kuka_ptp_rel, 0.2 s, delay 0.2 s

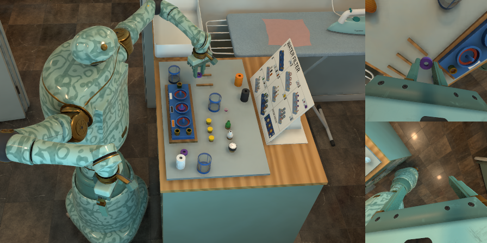R joints 27 129 -9 112 164 -109 46, 306 -456 1232, 0 0 -100, 0 -100 0, 110. L joints 103 85 -106 117 116 -99 23, 372 424 982, 0 2 -100, -64 -77 -1, 31. Torso joints 353. Base. Camera 673 -1069 2427, -15 62 -77, 96 27 3

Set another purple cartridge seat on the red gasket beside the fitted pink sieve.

R: PTP_REL {A1 0.09, A2 0.30, A3 0.14, A4 -0.13, A5 0.41, A6 -0.20, A7 -0.03}
L: PTP_REL {A1 4.05, A2 -2.60, A3 -3.16, A4 6.59, A5 0.72, A6 -0.15, A7 8.96}
L: GRIP(26.1)
SET_torso({t1 -1.9})
